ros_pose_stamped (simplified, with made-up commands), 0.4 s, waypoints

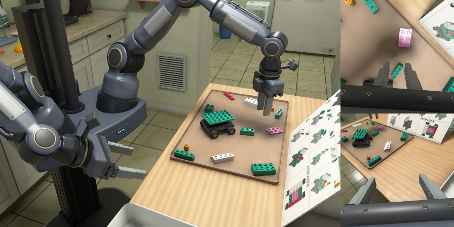R 467 -112 131, 33 80 -50, 92 -38 0, 87. L 542 395 95, -1 0 -100, 85 -52 -1, 29. Base. Camera 936 -464 609, -60 62 -51, 72 69 -1
right_pose: {position: {x: 0.4671, y: -0.1124, z: 0.1313}, orientation: {x: -0.722, y: -0.481, z: -0.413, w: 0.277}}
right_gripper: {position: 0.0870}
left_pose: {position: {x: 0.5418, y: 0.3946, z: 0.0949}, orientation: {x: -0.871, y: -0.491, z: 0.003, w: 0.001}}
left_gripper: {position: 0.0292}
base: {forward: 0.0000, left: 0.0000, turn_left: 0.000}

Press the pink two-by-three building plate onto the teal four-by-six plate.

right_pose: {position: {x: 0.4673, y: -0.1121, z: 0.1310}, orientation: {x: -0.721, y: -0.481, z: -0.414, w: 0.277}}
left_pose: {position: {x: 0.5788, y: 0.4254, z: 0.0469}, orientation: {x: -0.876, y: -0.483, z: 0.000, w: 0.002}}
